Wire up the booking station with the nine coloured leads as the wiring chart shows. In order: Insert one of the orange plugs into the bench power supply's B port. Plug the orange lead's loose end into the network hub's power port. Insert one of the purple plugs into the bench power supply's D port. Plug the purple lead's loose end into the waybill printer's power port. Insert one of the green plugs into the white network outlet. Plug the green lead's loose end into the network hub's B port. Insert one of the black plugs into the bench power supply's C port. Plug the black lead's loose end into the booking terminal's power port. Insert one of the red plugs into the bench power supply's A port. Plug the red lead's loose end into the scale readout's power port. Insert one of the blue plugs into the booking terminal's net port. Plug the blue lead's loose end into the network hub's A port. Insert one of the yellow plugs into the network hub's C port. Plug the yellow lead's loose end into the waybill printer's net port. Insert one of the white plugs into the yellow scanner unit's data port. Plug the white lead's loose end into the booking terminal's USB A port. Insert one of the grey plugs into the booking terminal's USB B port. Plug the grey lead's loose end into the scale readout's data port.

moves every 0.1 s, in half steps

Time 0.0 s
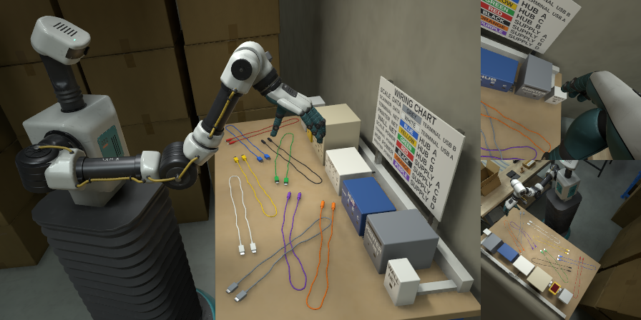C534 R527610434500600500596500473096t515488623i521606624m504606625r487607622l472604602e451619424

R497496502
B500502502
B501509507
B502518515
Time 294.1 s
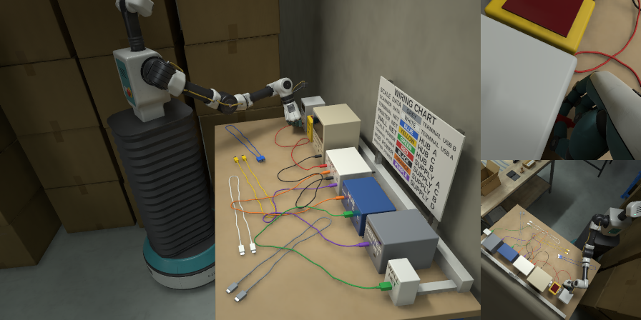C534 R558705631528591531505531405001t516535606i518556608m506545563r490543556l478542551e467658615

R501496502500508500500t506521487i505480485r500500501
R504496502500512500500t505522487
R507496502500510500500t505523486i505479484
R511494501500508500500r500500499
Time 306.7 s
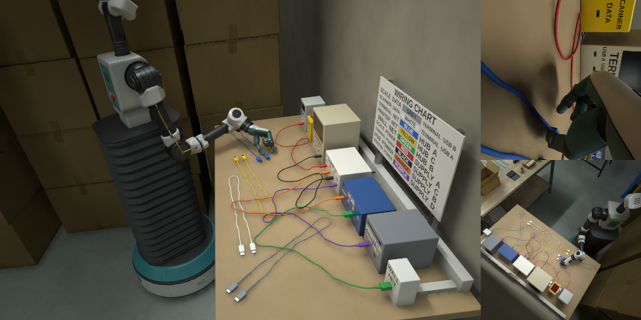C534 R512708578518570430597500525014t516527624i515568625m506544574r490540566l479539559e411689569

R494458489500532500500t501513497i502485496m500500497r500500497l501500497
R494458487500542500500t499498501i499501501m500500501r500500501l500500501
R496466485500544500500m500500502r500500501
R497470487499540498500i499509502r500500502l500500502
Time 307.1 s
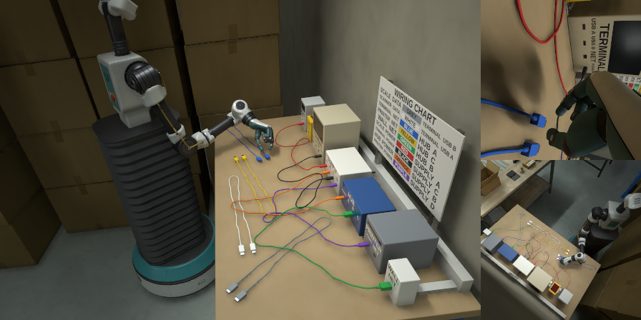C534 R510701575498570429600500497012t515528624i515566626m506544574r490540566l478539560e418687575

R496476488497536500500
R495480491498528501500t500499500
R497484492500520500500
R498488497500512500500
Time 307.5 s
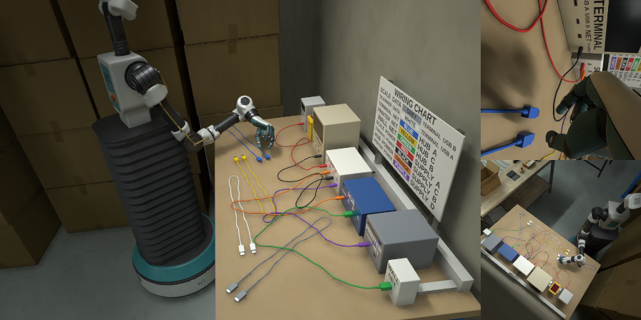C534 R510698573485570430598500479014t515526625i515567625m506544574r490540566l479539560e425685578

hold
hold
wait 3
R496496498
hold
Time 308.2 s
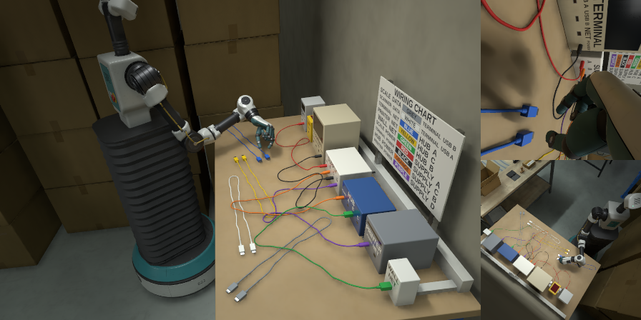C534 R509698573484569430598500478014t515526625i515567625m506544574r490540566l479539560e425685578

hold
hold
R498496501500492500500
R498496501500484500500
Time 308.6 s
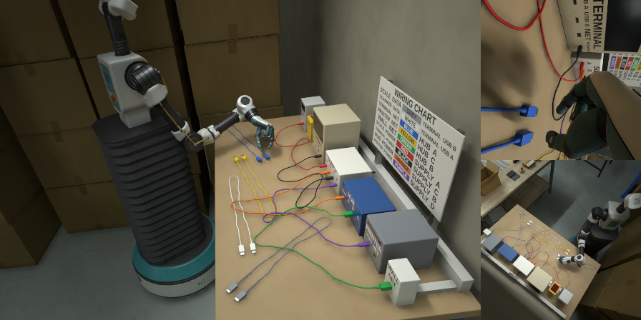C534 R509697573487569429598500482014t515526625i515567625m506544574r490540566l479539560e425685578

R496496501500474500500
R496496501500466500500
R496498501500460500500
R496498501500458500500
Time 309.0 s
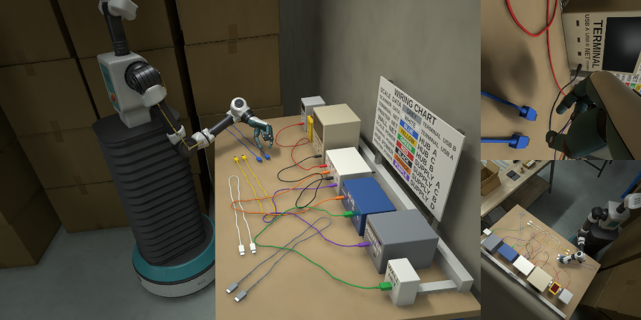C534 R510698573504569428600501506014t515526625i515567625m506544574r490540566l479539560e419687572

R496496501500462500500
R497496502502466499500
R498496501502472499500
R497498500500478500500
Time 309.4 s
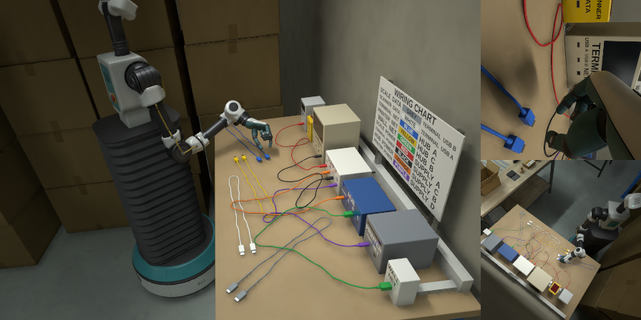C534 R510697573520570431596500528014t515526625i515567625m506544574r490540566l479539560e413688564

hold
hold
hold
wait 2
R504524499
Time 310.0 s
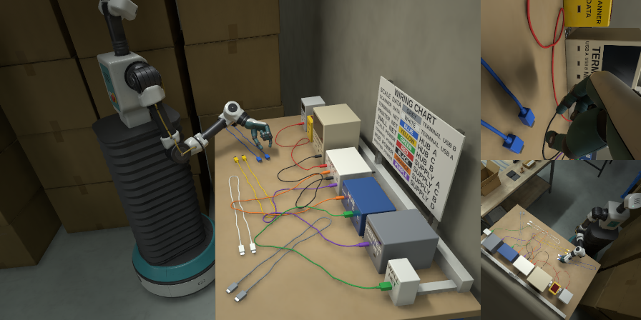C534 R510697573522570432595500531014t515526625i515567625m506544574r490540566l479539560e412688562

R509550498499502498500
R508558497
R504548499502502499500
R501530502
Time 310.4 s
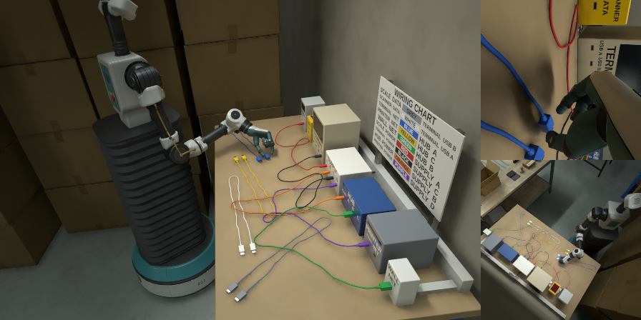C534 R512708572521569431595500530014t515526625i515567625m506544574r490540566l479539560e411689561

R500516503
R498504501
hold
hold
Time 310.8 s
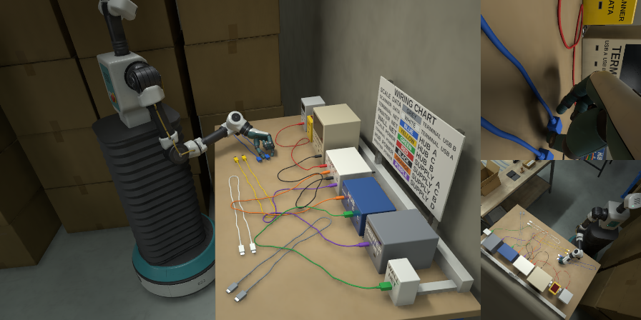C534 R512710572522570432596499530014t514526625i515567625m506544575r490540566l479539560e410689561

Rt501506500i500496500
hold
Rt501506500i500495500
Rt501506500i500494500
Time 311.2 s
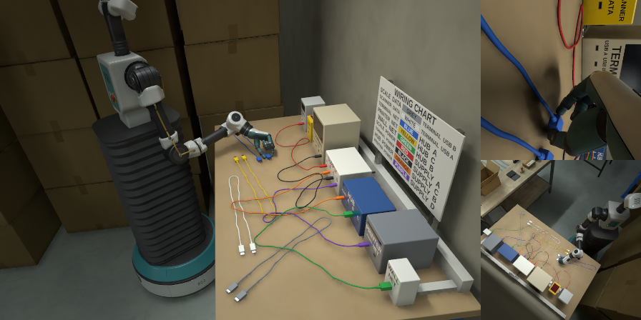C534 R512710572522570432596499530009t514530625i515565626m506544574r490540566l479539560e410689561

Rt501506500i501494500
Rt501506500i501493500
R497502500498500501500t501502499i501495499
Rt502512496i502486496m500500498r500500499l500500499
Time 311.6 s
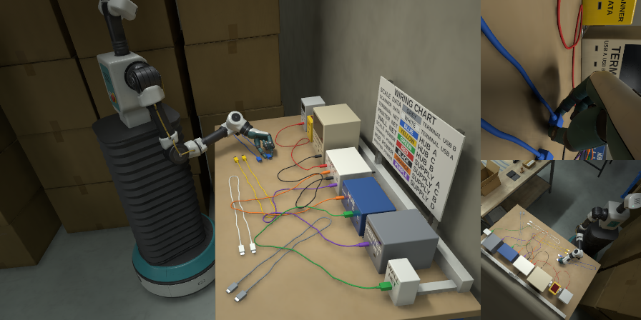C534 R512710572522570432595499530005t514534625i515563627m506544574r490540566l479539560e410689561

Rt503523491i504476490m500500497r500500497l501500497
Rt504530487i506469485m500500497
Ri506469485m500500497r500500497l501501497
Rm500500497r500500497l501500497
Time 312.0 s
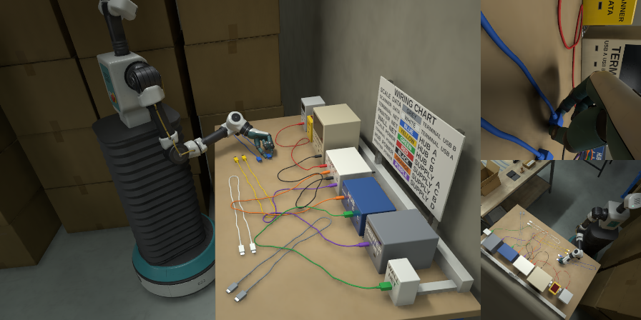C534 R512710572522569431595499530002t515536624i515561626m507544571r490540563l479539557e410689561

Rm500500497l500500498
Rm500500497r500500497l500500498
hold
R497500500m500500497r500501497l500501498
R497488500
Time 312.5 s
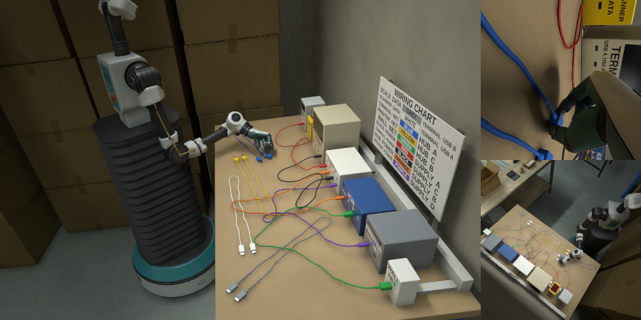C534 R512710572522569431595499530002t515536624i515561626m507544567r490540559l479540553e410689561

R500472500m500500497r500501498l500501498
R507448499500490500500t503526489i505473488m500500497r500501498
R516438495500480500500t502518494i503480493
R531444488500464500500t501513496i502485495m500501498r499501499l500501499
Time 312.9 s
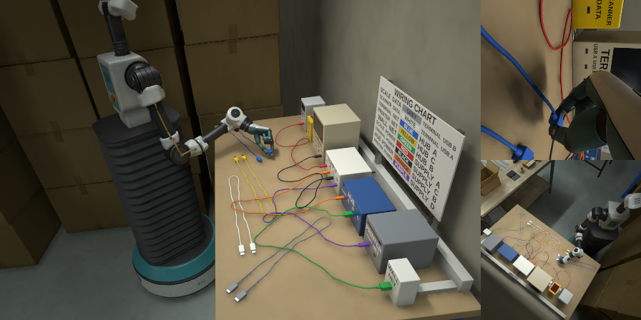C534 R514702572526569433593500536002t515535624i515561626m507544563r490541557l478541552e413688558

R545460482500452500500r499501499
R552472479500444500500t502516495i503483494r499502499
R552480479500442500500t502519493i503480492
R553482481500440500500t502522492i504477491r500501500
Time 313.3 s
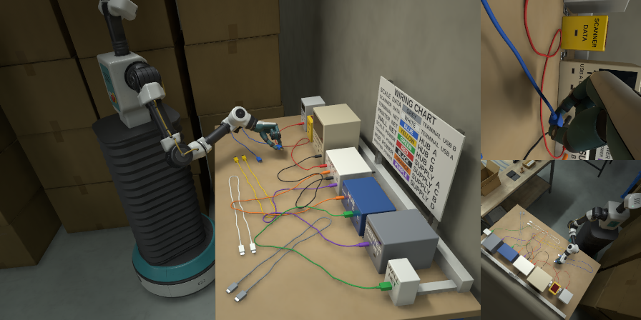C534 R525696568548569446575500567003t515535625i515561626m507545562r490543556l478542551e420678535

R553482481501440502500t503524490i505475489
R553482481501442502500t503527488i505472488
R552482479501444502500t504530487i506470486
R545484482503452500500
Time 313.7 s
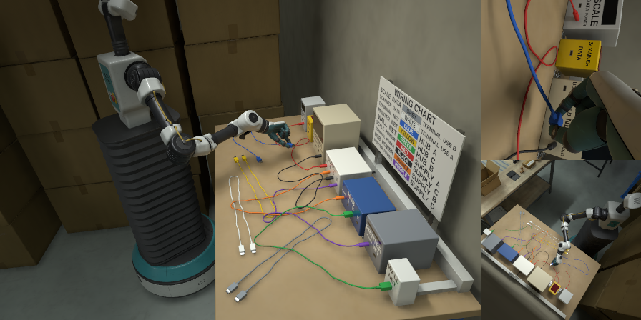C534 R536693565565570469542501591002t515536624i516561626m507545562r490543556l478542551e430655513

R539486485502460499500
R534488485502466499500
R533488487500468500500t503526489i505473488
R530488486500470500500t504528488i506471487
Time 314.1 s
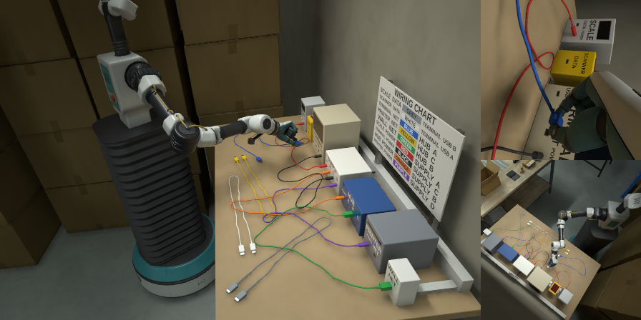C534 R544691562571570487517501598002t515536624i515561626m507545562r490543556l478542551e437643509

R527490489500472500500t503526489i505473488
R525488490500472500500t504529487i506470486
R522488493501474502500t503524490i505475489
R518490496501478502500t502521492i504478491
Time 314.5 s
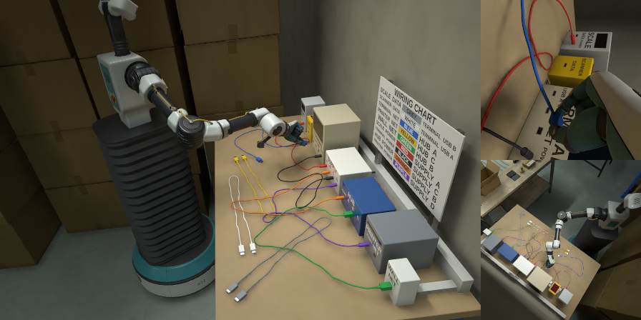C534 R550690560572570501499500600002t515536624i515561626m507545562r490543556l478542551e443640512

Rt502518494i503481493r500500499
R500496503t502514496i503485495
hold
hold
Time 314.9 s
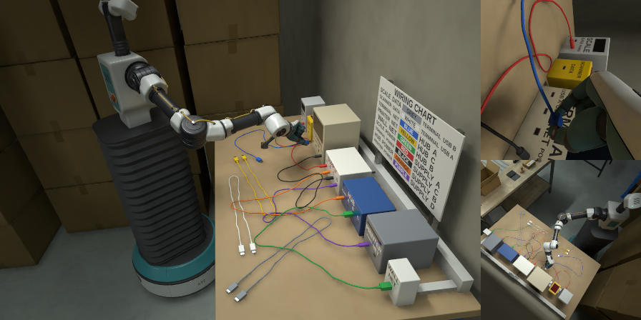C534 R552689560571570505493500600003t515535625i516561626m507545562r490543555l478542551e444641514

hold
R506514501503500500500
R513532500506500501500
R520548502507500502500
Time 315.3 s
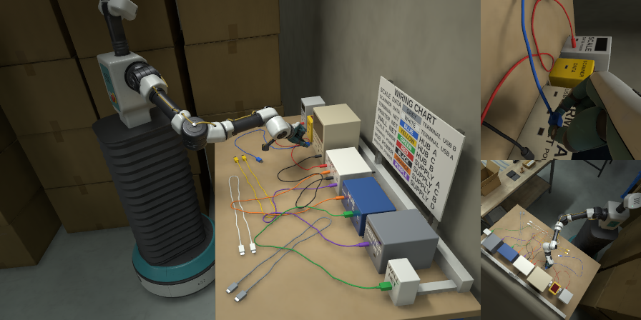C534 R553693560571570506493498600003t515535625i516561626m507545562r490543555l478542551e445645517

R522550503507500502500
R521538504
R517520505503502500500
R508504504
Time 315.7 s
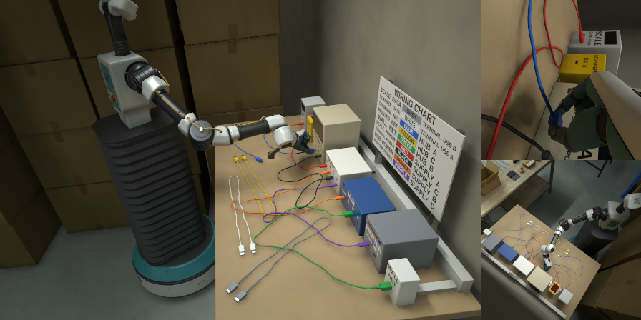C534 R558701560570571509493494600003t515535625i516561626m507545562r490543555l478542551e449652526

R501498502
hold
hold
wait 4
R496494501
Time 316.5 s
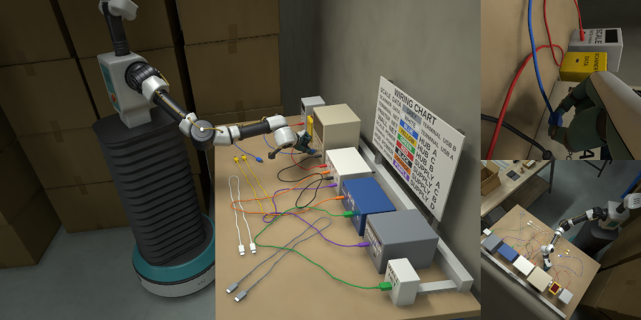C534 R558702560570571509494494600003t515535625i516561626m507545562r490543555l478542551e450652527

hold
hold
hold
R501496502499502498500
R504498502
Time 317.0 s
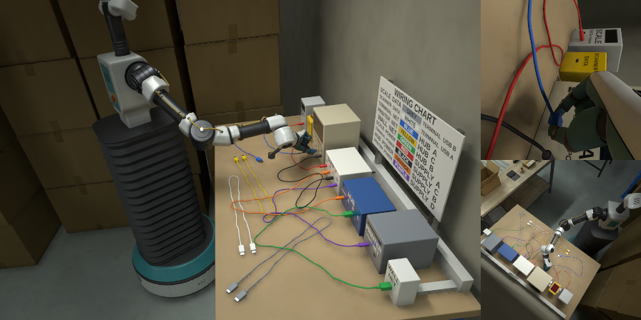C534 R558701560570571508494494600003t515535625i516561626m507545562r490543555l478542551e449652527

R505498503500502497500
R505496503
R504496502
R504496502
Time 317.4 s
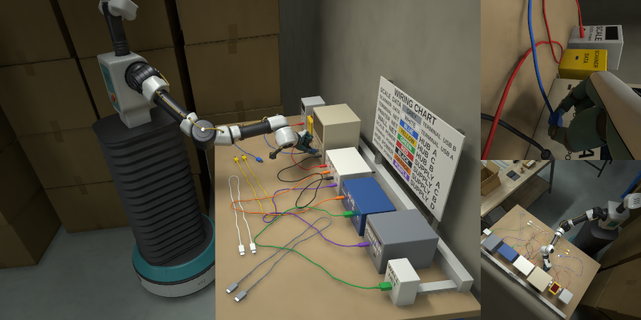C534 R560702561571570508495494600003t515535625i516561626m507545562r490543555l478542551e450653529

R506494501
R508494501t503518493i502482493
Rt502521492i502480493
Rt503525490i503478491
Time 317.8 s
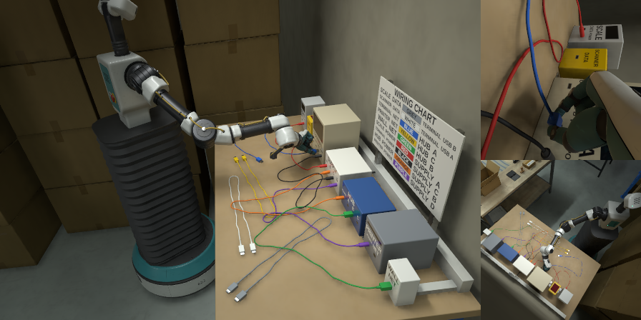C534 R561702560571570508495494600004t516534625i516560625m507545562r490543555l478542551e451653531

Rt503528489i504476490
Rt503530487i505473488
Rt503531486i504471487
hold
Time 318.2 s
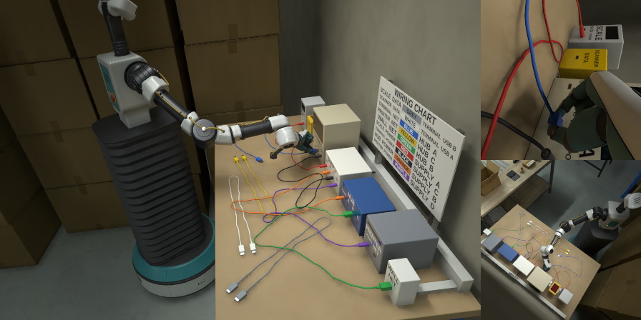C534 R560702561571570508495494600003t516535625i515560625m507545562r490543555l478542551e451653531

hold
R500494500
R489494499
R483496501
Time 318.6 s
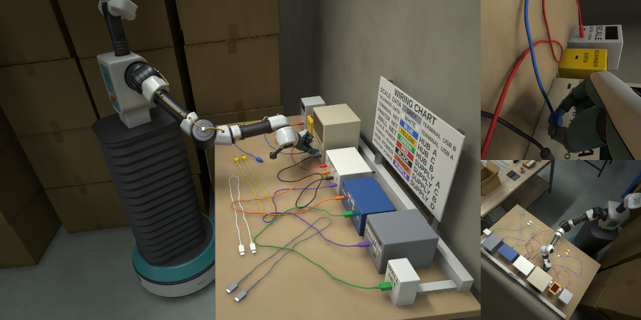C534 R560701560572569508495494600002t516536624i516561626m507545562r490543555l478542551e450653529

Rt503527488i505472487
Rt501519493i503480492
Rt501513496i502485495
R496496501
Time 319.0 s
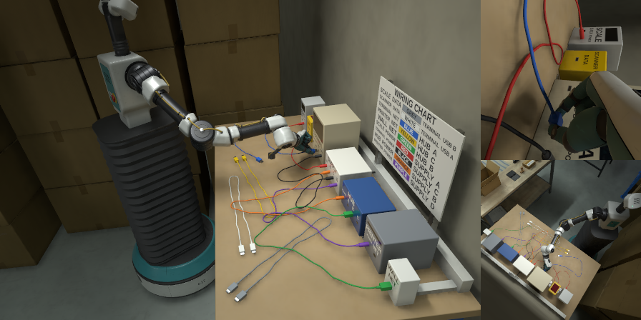C534 R559701560572569508495494600003t515535624i515561626m507545562r490543555l478542551e449653527

Rt501514495
R499496498498498501500
R500496497497496500500
R503496498497496500500
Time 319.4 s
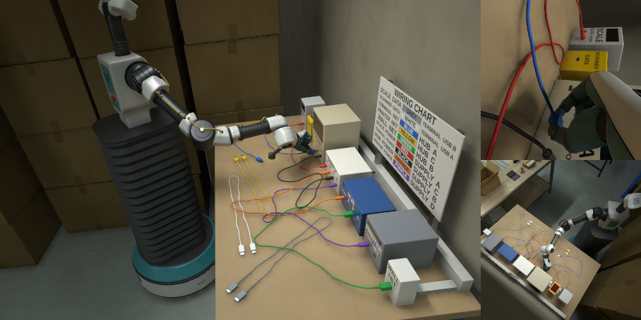C534 R559702560571570508494495600003t515535624i515561626m507545562r490543555l478542551e450652528

R506496501
R504496502
R504496502
R506496501
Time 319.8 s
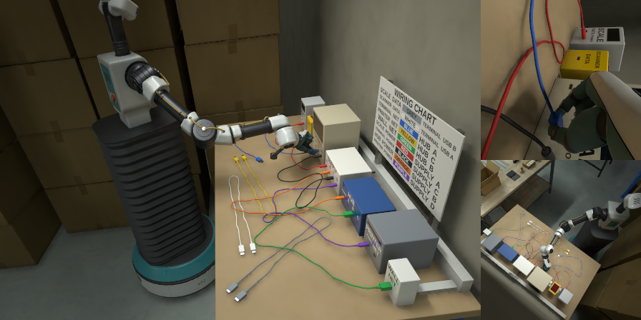C534 R560702560571570508493496600003t515535624i515561626m507545562r490543555l478542551e451653530

R508494501
Rt501516495i503483494
Rt501519494i504480493
Rt501521492i504477491
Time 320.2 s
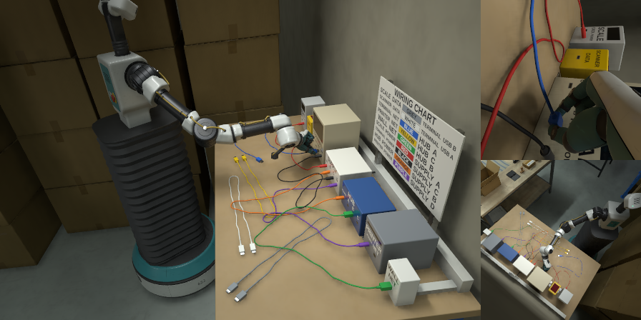C534 R561702560571570508493496600003t515535624i516561626m507545562r490543555l478542551e453652532

Rt502524490i504475489
Rt502527488i504472487
Rt503529487i506469486
Rt504534483i507465482
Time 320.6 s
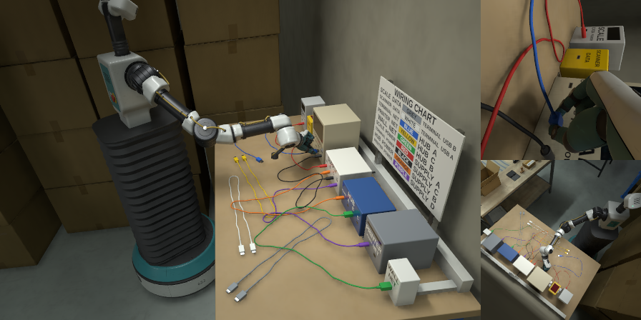C534 R561702560571570508493496600002t515536624i516561626m507545562r490543555l478542551e453652532

R504496502500502500500i507464481
R505496503t504535482
R510496503
R510496503
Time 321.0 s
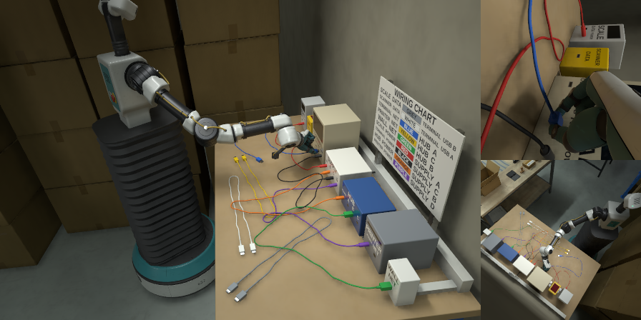C534 R562702560571570508493495600002t515536624i516561626m507545562r490543555l478542551e453652533

R510494503t504534483
R512494503
R514496502
R515496503
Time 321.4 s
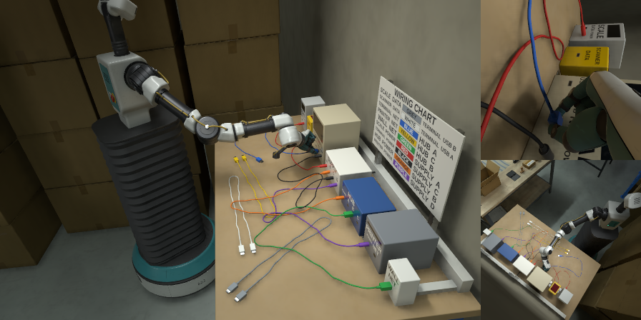C534 R563702560570571508493495600002t516536624i516561626m507545562r490543555l478542551e455652535

R517496502
R514498502499500498500
R513496500
hold
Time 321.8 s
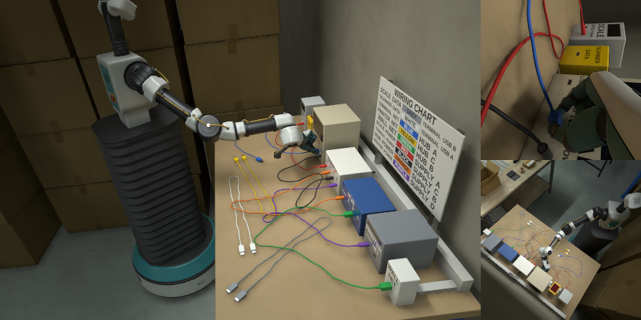C534 R564702560570571508493495600002t517536624i516561626m507545562r490543555l478542551e457651537

hold
R508496501
R499496498
R492496499
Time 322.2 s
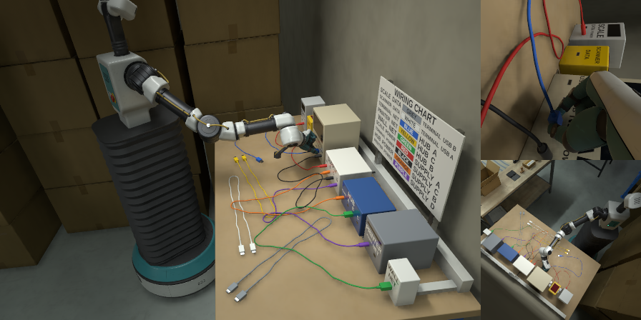C534 R564701560570571508493496600002t517536624i516561626m507545562r490543555l478542551e456652536

hold
R496496501500502500500
Rt504534483
hold
